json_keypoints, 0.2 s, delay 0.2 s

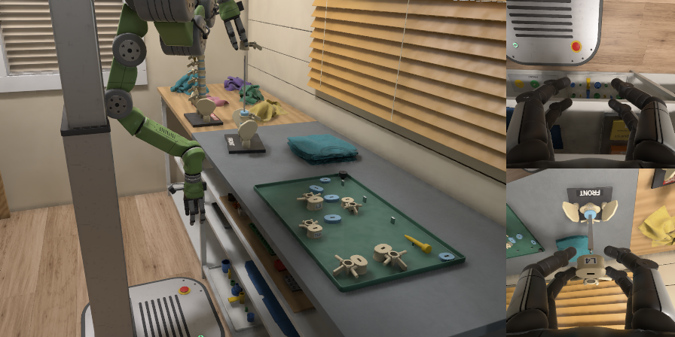R 426 310 1142, 32 -7 -94, 21 98 0, 40, tips 18 -28 146, 18 28 146, -18 30 147, -18 -30 147. L 208 190 532, 0 0 -100, 0 100 0, 59, tips 18 38 146, 18 -38 147, -18 -38 146, -18 38 147. Base. Camera -92 -1198 1320, 33 86 -39, 94 -35 2
{"right": {"points": [387.0, 318.0, 1254.8, 419.6, 280.4, 1141.5, 432.1, 338.9, 1141.5], "thumb": [18.4, -28.0, 146.4], "index": [18.4, 27.9, 146.2], "middle": [-18.4, 29.8, 146.8], "ring": [-18.4, -30.1, 146.9]}, "left": {"points": [208.1, 189.8, 652.0, 207.8, 229.3, 532.0, 207.7, 150.0, 532.0], "thumb": [18.4, 37.6, 146.4], "index": [18.4, -37.6, 146.5], "middle": [-18.4, -37.6, 146.5], "ring": [-18.4, 37.6, 146.5]}, "base": [0.0, 0.0, 0.000]}

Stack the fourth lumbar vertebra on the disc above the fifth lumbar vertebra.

{"right": {"points": [380.0, 319.1, 1228.7, 419.9, 280.1, 1118.3, 432.3, 339.0, 1118.4], "thumb": [18.4, -28.2, 146.4], "index": [18.4, 28.4, 146.1], "middle": [-18.4, 5.8, 138.8], "ring": [-18.4, -5.1, 138.9]}, "left": {"points": [208.0, 189.7, 652.0, 207.8, 229.4, 532.0, 207.7, 149.9, 532.0], "thumb": [18.4, 37.8, 146.4], "index": [18.4, -38.1, 146.6], "middle": [-18.4, -38.1, 146.6], "ring": [-18.4, 38.1, 146.6]}, "base": [0.0, 0.1, 0.000]}
